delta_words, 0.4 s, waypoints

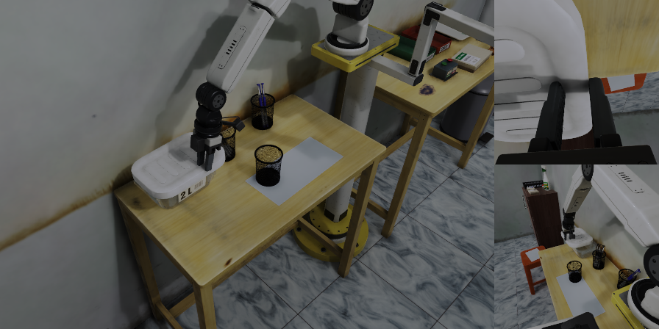R -116 765 827, -14 97 -19, 69 -4 -72, 21. Camera 1671, 0 68 73, 100 1 0

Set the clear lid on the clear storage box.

R left 20 down 15 away 32 ccw 1 close 21
